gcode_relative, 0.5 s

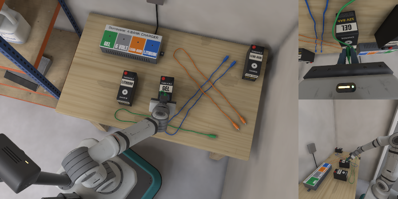R 515 -23 132, 60 32 -73, -45 89 2, 14. Base. Camera 188 -281 1538, 19 21 -96, 61 -79 -6

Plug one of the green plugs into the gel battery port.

G91 G1 X-0.6 Y2.5 Z-6.7 A0.0 B0.0 C0.0 S0.1
